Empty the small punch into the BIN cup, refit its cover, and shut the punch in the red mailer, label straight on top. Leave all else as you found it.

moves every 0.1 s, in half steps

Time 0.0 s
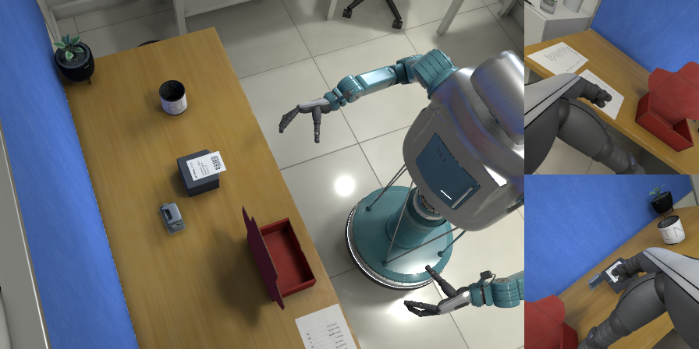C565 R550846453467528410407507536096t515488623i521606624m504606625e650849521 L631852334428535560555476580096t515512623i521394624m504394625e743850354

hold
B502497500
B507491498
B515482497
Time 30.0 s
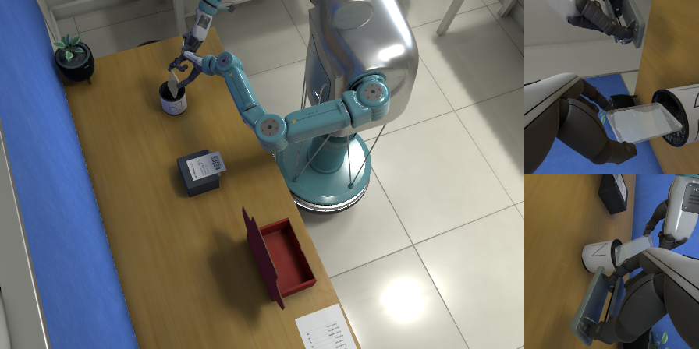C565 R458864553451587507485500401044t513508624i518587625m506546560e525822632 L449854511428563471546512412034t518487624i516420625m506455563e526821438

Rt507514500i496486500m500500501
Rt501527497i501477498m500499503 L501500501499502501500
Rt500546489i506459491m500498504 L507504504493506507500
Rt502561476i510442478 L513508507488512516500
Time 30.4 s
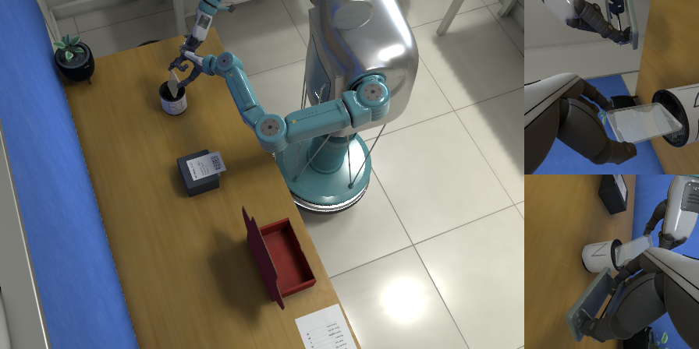C565 R458864553451587507485500401043t520508625i514587625m506545563e525822632 L449854511426560471544511411034t518487624i516420625m506455563e526821438

Rt502561476i509441477m500500501 L520514508481520526500
Ri509440476 L527518506474526536500t501472494
Rt501553480i509439479m500501499 L531524508473528540500
Rt500543485i508443485 L530526506475526540500
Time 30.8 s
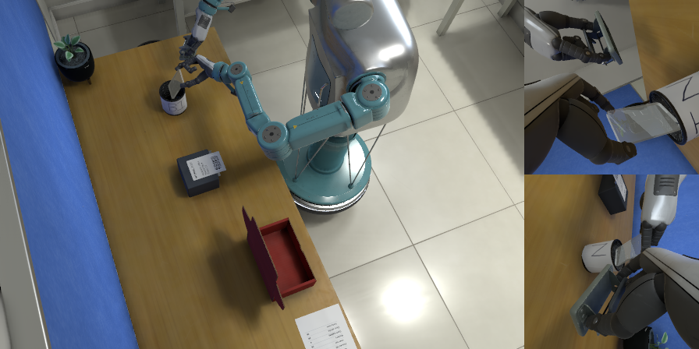C565 R458864553451587507485500401039t519515624i513594623m506545563e525822632 L454857513410536477526503403034t517487624i516420625m506455563e529827434

Rt499535490i507448490m500501498 L523524502481522534500
Rt499528494i503455494m500501497 L517518500488516524500
Rt500520497i499463497 L510510498493508513500
Rt502517498i496473498m500501498
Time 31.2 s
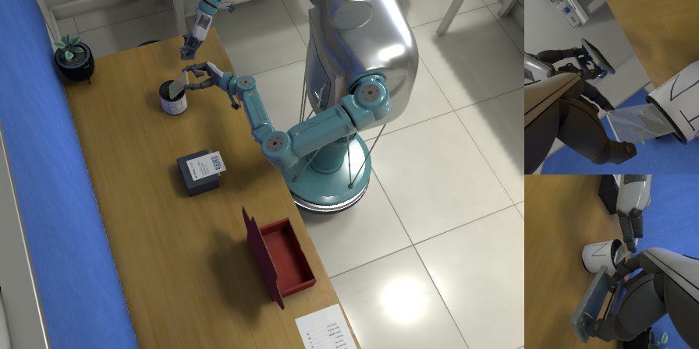C565 R458864553451587507485500401043t514509625i516588625m506546560e525822632 L457860513402516485514496401034t517487624i516420625m506455563e533833431

Rt502512499i499485500m500501498
Rt502521498i501480499m500499501
Rt502540491i504461492m500498503 L497498500501500499500
Rt505558479i508443480m500498504 L492486500507494490500
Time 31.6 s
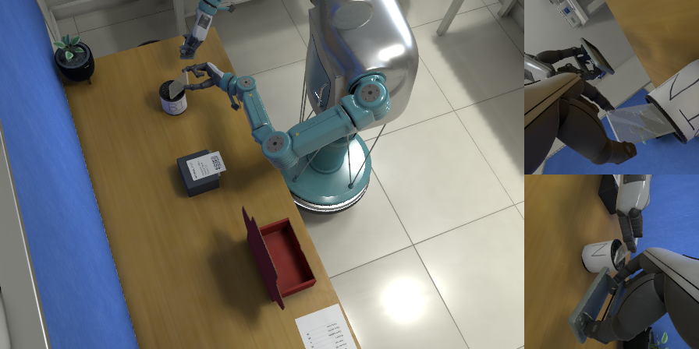C565 R458864553451587507485500401043t516508624i514587625m507546561e525822632 L457860513402516486514497401034t517487624i516420625m506455563e533833431

Rt505561476i508440477 L483470498514484477500
Ri509439476 L469450495523472458500t500473495
Rt504553480i508440479m500501500 L457436490535462443500
Rt504543486i506443485m500501499 L453442486542454435500
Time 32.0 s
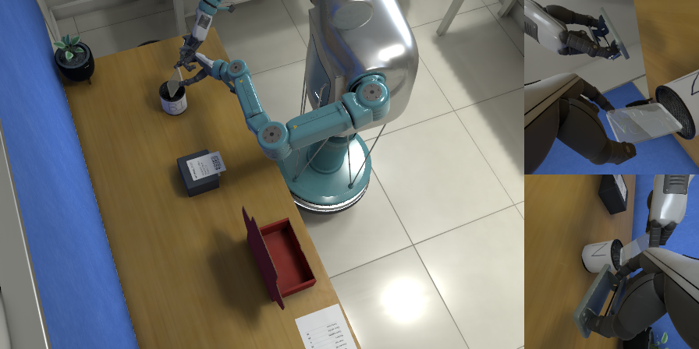C565 R458864553451587507485500401039t514516624i515594623m507545563e525822632 L451851512415546473533507406034t516487624i516420625m506455563e528823435

Rt503534491i504448491m500501498 L451458478548448435500e476446546
Rt503527494i503455494m500501497 L454476470551442438500
Rt501520497i503463498 L459490461554440444500
Rt500517498i504474499m500501498 L468502453555438448500
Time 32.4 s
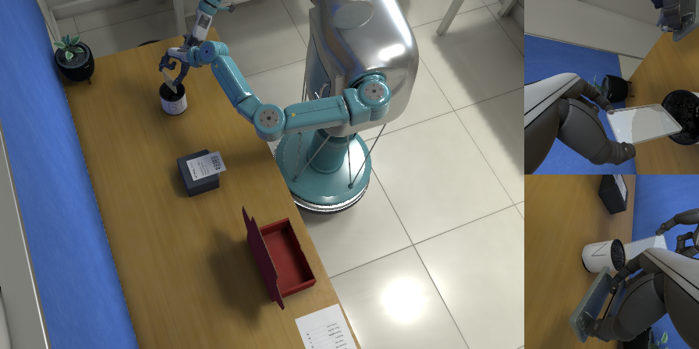C565 R458864554451587507485500401043t515509625i515588625m507546560e525822632 L443846505459587472573513433034t516487624i516420625m506455563e524815444

Rt500512499i501486500 L476510447556436453500
Rt501523497i502479498m500499502 L492516448557436458500
Rt503542491i503460492m500498504 L507522452559436465500
Rt506559478i506443479 L539532468560442477500e527556434
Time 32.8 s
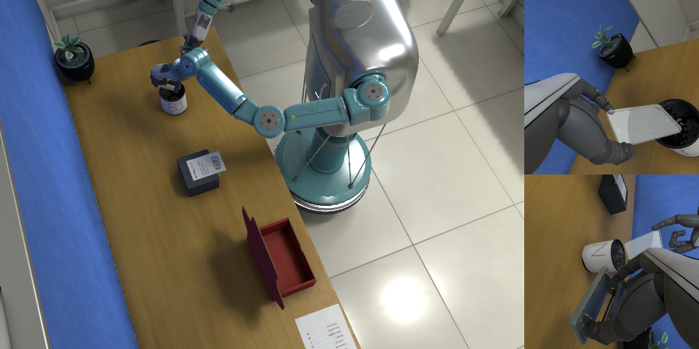C565 R458864554451587507485500401043t514508624i515587625m507545562e525822632 L442850496497600504598504480034t516487624i516420625m506455563e524818444

Rt506562475i507440475 L573540487562450493500
Rt506561476 L600546502564454503500
Rt506553480i506439479m500500499 L616550514565456507500
Rt506542486i505442485m500501498 L616560520562458507500
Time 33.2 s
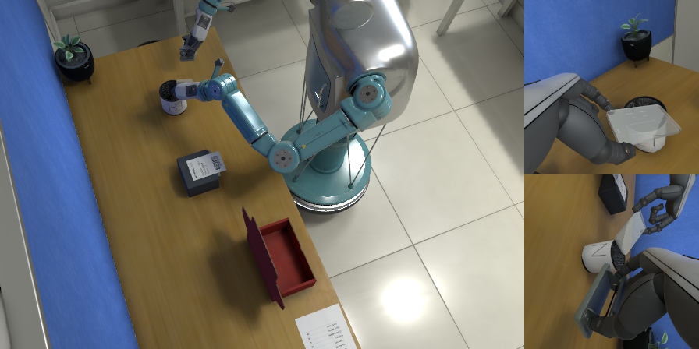C565 R458864553451587507485500401038t513516624i516595623m507545563e525822632 L462859497488587548598504517034t516487624i516420625m506455563e539841426

Rt505533491i503447491 L608570520557462507500
Rt504526494i503455494m500501497 L588580523541474506500
Rt502519497i504463498 L568592524518488504500t503472494e588566509
Rt500517498i505474499m500501498 L550602523506496503500e570546514
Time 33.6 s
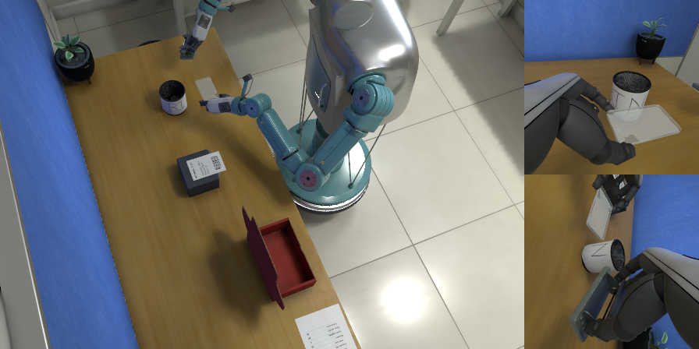C565 R458863553451587507485500401043t515509624i514588624m507546560e525822632 L480876502473569567593500537034t516487624i516420625m506455563e563862425

Rt499512499i502486500m500501498 L543604522504498501500e563540518
Rt499517499i501484500m500500501 L529586516503498500500e546530519
Rt501532495i502470496m500499504 L513556507
Rt505551485i505451486m500498505 L501532501
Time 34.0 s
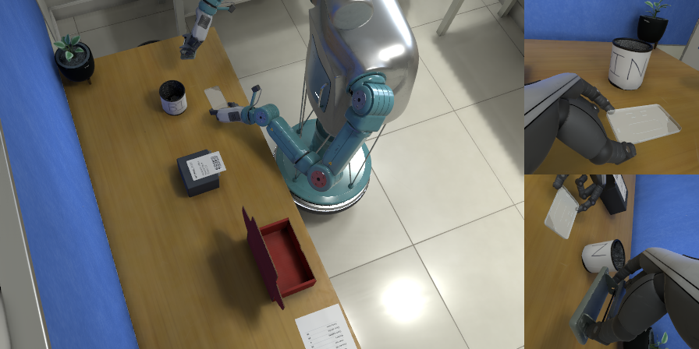C565 R458864553451587507485500401044t514508624i515587625m507546561e525822632 L486893505472567568592500539034t517487624i516420625m506455563e573868429

Rt507562476i507440476m500499503 L500518500t501475495i501524495
R505498491500496500500 L500510500t500489499i500511499
R514498477500490500500t506558478i510440478m500500499 Lt500501500i501500500
R527494451500482500500t505547484i507441483e481504485 Lt500501500i501499500
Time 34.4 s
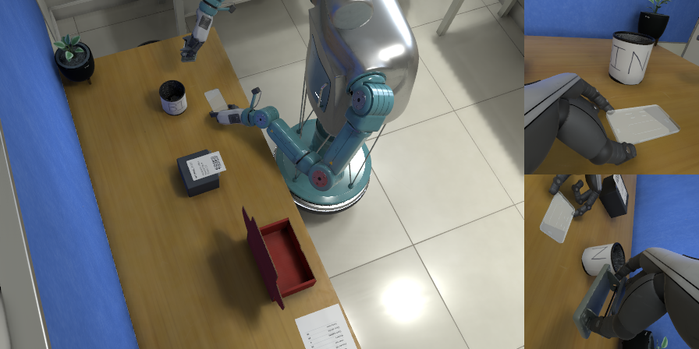C565 R460863551450587505489500401039t513516624i515594623m507545563e524822632 L486896505472568568592500539036t517488624i515419625m506455563e574869429

R539490427500472500500t504537489i504445489m500501498 Li501500500
R552490411500464500500t503530493i504452493m500501498 Lt501500500i500499500
R562492407500462500500t502523496i505459497m500501498 Lt500502500i500498500
R562502412500462500500t501518497i505469499m500501498 L501496499t500509500i500491500m500501504
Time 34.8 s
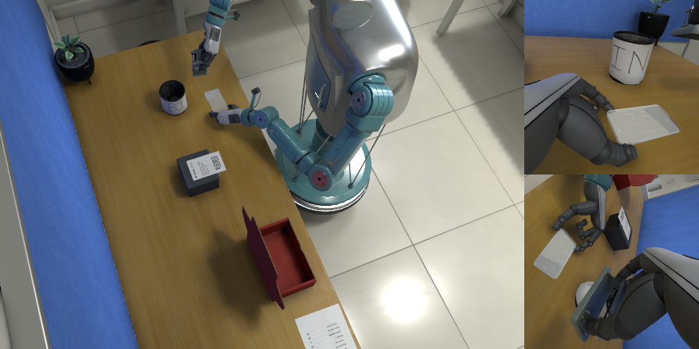C565 R470862533450587494513500401043t514509625i513588624m507546561e517826625 L486896505472568568592500539039t517489624i516417625m506455563e573869429

R558518425500462500500t500515499i504481500m500501498 L501492496t499508500m500502507
R545540447499472499500t500520498i502481499m500500501 L503484491497500500500t499505500i500496500m500502507
R533562468497484500500t502537493i503464494m500498503 L504474490494500500500t499501500m500500506
R522576483499492501500t506556481i505446482m500498504 L505470489494500500500t499499500m500499505
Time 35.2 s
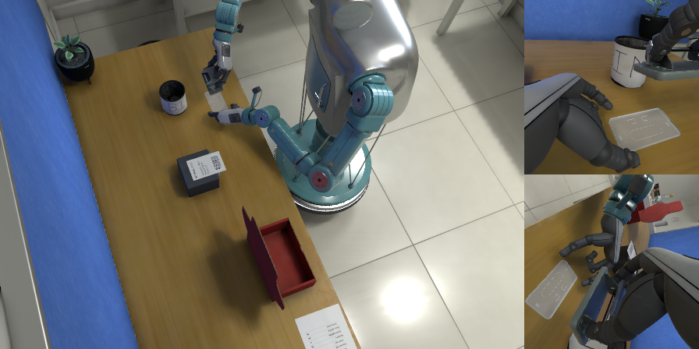C565 R480870520453587483533499406044t513508624i516587625m507546561e514832618 L487892504472569567592501539048t516497624i516410625m506457571e573868428

R515580490499494501500t508562475i507440475m500499502 L507470487496500502500
R510564493497494500500i506440475 L505476489496500502500
R507542498t508556478i506439477 L503484494
R503522500500498500500t506545485i505441484m500501499 L501492499
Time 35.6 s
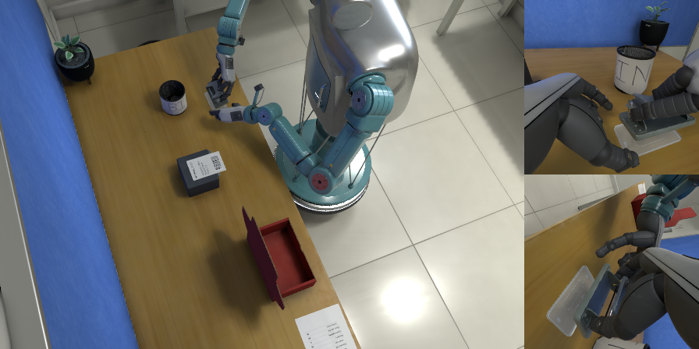C565 R483883519453586480537498407038t513516624i516595623m507545563e517838617 L488887501471571565592502539048t515496624i516410625m506456574e573867425

Rt505536490i504446489m500501498
Rt504528493i502453493m500501498
Rt503522496i502460497m500501497 L500500500
Rt501518497i505471499
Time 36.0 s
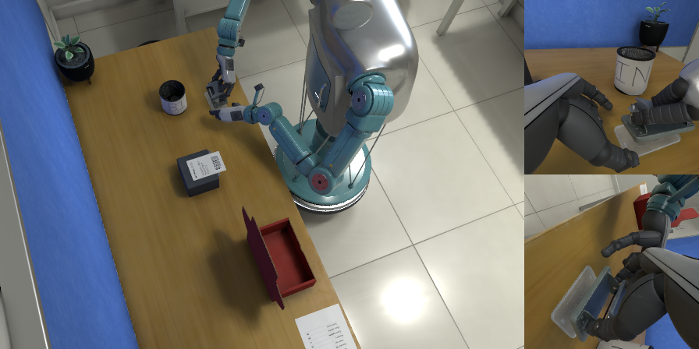C565 R483885519453586480537499407043t515509624i513588624m507546561e517838617 L488887501471571565592502539048t515496624i516410625m506456574e573867425

R503504500497500506500t500514499i503483500m500501498 L501500496
R504512498495498514500t500517499m500500501 L503500491
R506520497492496520500t501529496i502472497m500499503 L507500487e504492484
R506526497491494521500t504546488i504456489m500498504 L508500483
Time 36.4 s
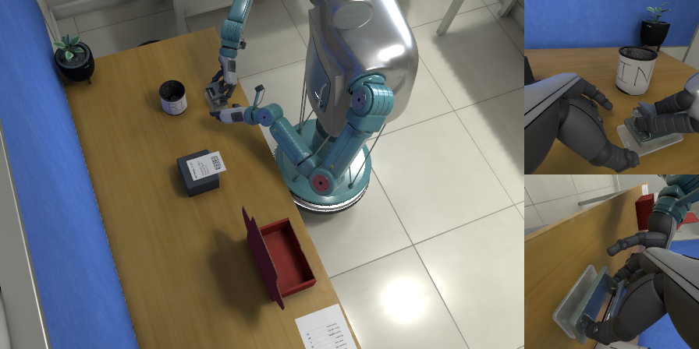C565 R483887518446581477538499408044t514508624i516587625m507546561e520840618 L489887500471571565592502539048t515496624i516410625m506456574e573866423

R504524498493496516500t507561476i507441477 L508498483
R503518500t507561476m500500501 L505500486
R501512499t506558478 L503500491
R500508500500500500500t504548484i506442483
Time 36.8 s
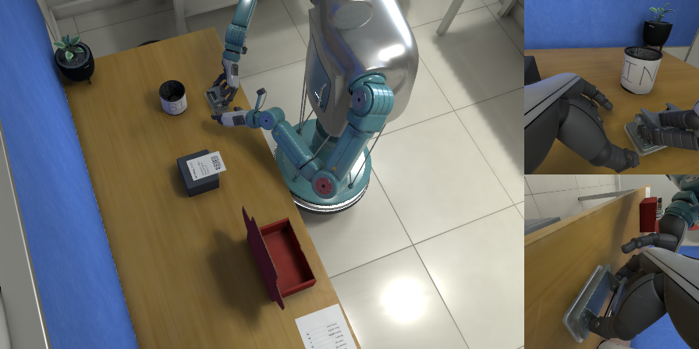C565 R484891518441576473540499408039t514515624i515593623m507545563e523843619 L490887497471570565592502539048t515496624i516410625m506456574e575865421

R496504502t503538489i505446489m500500499
R494502503t503531493i504453493m500501498
R493502504501500501500t503524496i502460496m500501497
R493504504502500504500t503518497i501469498
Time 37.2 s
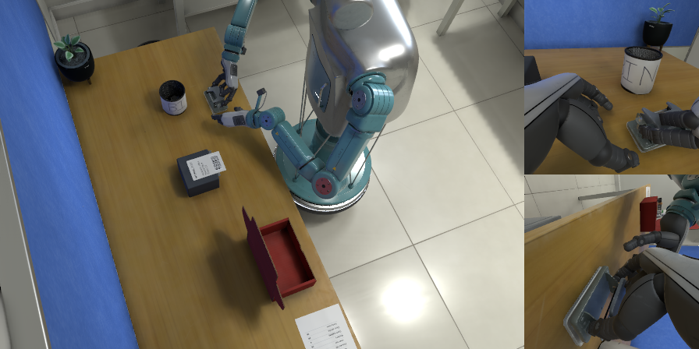C565 R483891518441576473540499408043t513510625i515589625m507546561e522842619 L490887497471571565592502539048t515496624i516410625m506456574e575865421

R497506503502500507500t502514499i501481500m500501498
R501508501500500511500i501483500m500499500
R501512501503500511500t502528496i503472497m500499503
R500516503504500507500t504546488i505455489m500498504
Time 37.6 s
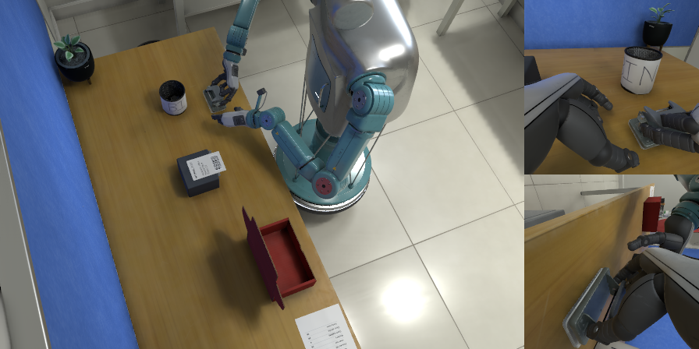C565 R482892518435571473541502409044t514508624i514588625m507545561e524844619 L490887497471571565592502539048t515496624i516410625m506456574e575865421

R496520504506500503500t507562476i509440477
R494524506t508562475i511440476m500500501
R493530507508502500500t508559477
R492536506511502500500t507552481i510442482m500501499
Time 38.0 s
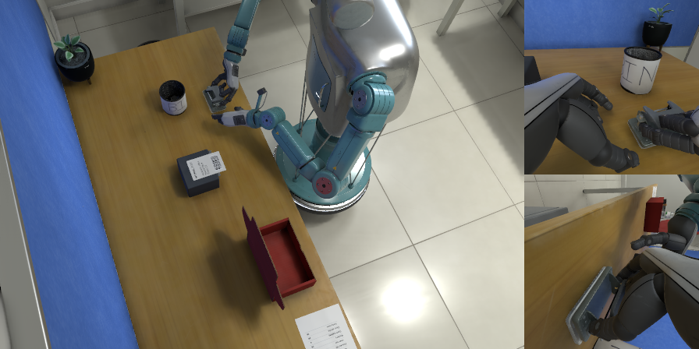C565 R482892519434570473541503409040t514513624i512591623m507545564e525844620 L490887497471571565592502539048t515496624i516410625m506456574e575865421

R493538504t505544486i508447488m500501498
R493538504511502497500t504537491i507453493m500501497
Rt504529494i506460496
Rt503522497i505468499m500501497
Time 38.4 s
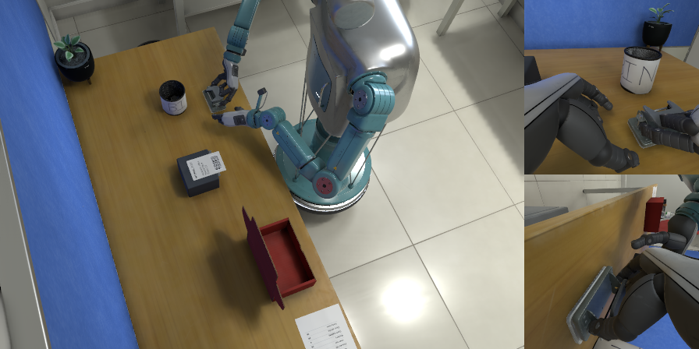C565 R482892519434570472541503409042t514511624i512590623m507546561e524844620 L491887497471571565592502539048t515496624i516410625m506456574e575865421

Rt502514499i504477501
R493538507t502507500i504486502m500500499
Rt502511500i504483501m500499502 L496502499
Rt503524497i505471498m500498504 L493502499
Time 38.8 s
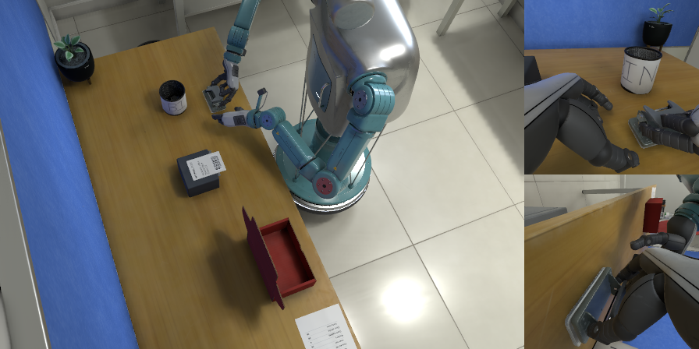C565 R482892519434570472541502409044t514509624i512589624m507546560e524844619 L491887497471570565592502539048t515496624i516410625m506456574e575865421

Rt505544489i508452489m500498505
Rt507559477i511438477
Rt507559476i511438476m499501501 L496502499
hold
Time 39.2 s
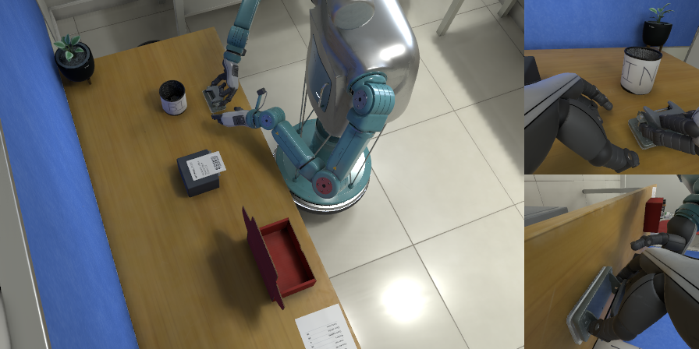C565 R482893519434570472541502409040t513513624i512592623m507544564e524844620 L490887497471571565592502539048t515496624i516410625m506456574e575865421

Rt507550482i510441483m500501499
Rt505542487i508446489m500500498
Rt504535491i507452494
Rt503527495i504459497m500500498
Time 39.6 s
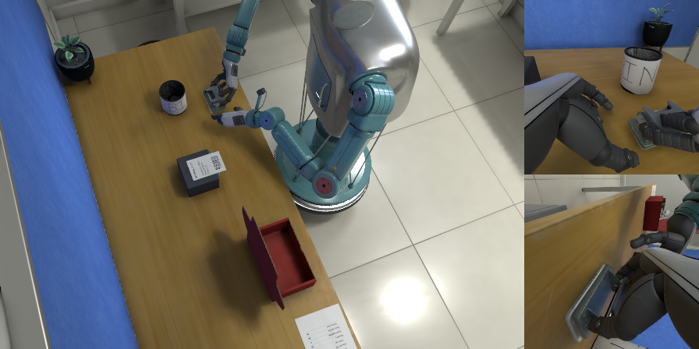C565 R481892519434569472540502409040t515514624i515593623m506545563e524844620 L490887497471571565592502539048t515496624i516410625m506456574e575865421

Rt502520497i502467499m500501498
Rt503514499i505476501
Rt502512499i504480501m500500501
R494530506511502500500t503520498i505473499m500499502
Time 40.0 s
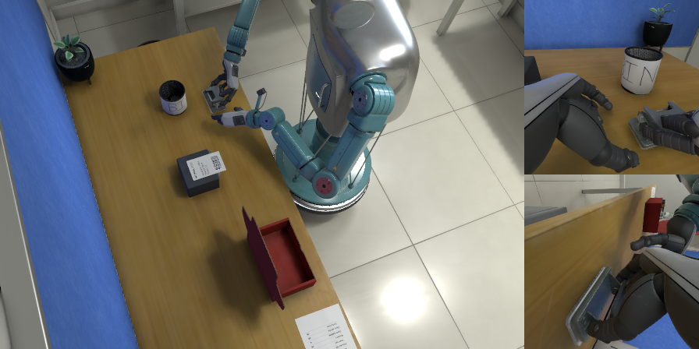C565 R482892519434570472541502409043t514510624i512590624m507546561e524844620 L490887497471570565592502539048t515496624i516410625m506456574e575865421

R499514504506502500500t504535493i507459494m500499503
R500502503503502497500t506552482i510443482
R499494501504504496500t507558477i511438477
R501488501506504494500 L500500500
